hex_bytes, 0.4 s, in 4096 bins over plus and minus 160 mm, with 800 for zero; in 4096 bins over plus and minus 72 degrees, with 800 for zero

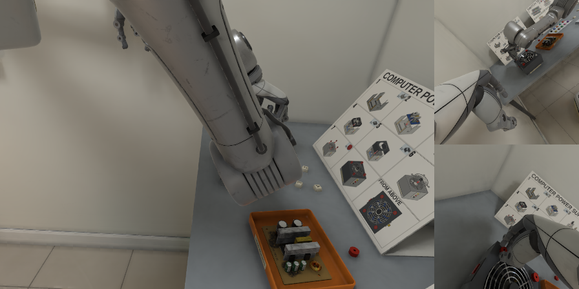R 157 327 674, 4 100 1, 99 -4 14, 10, tips 16 37 134, 26 64 135, 7 64 134, -11 46 60. L -225 166 832, 0 100 0, -100 0 9, 31, tips 13 -18 134, 16 -84 136, 7 -47 80, -11 -43 71. Base. Camera 438, 3 50 86, 100 -7 0

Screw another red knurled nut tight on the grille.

7FE8017E5802809739FFF80D79582880F84481780583A812800800800800800800800800800B28800800800800800800800800800800800800800800800
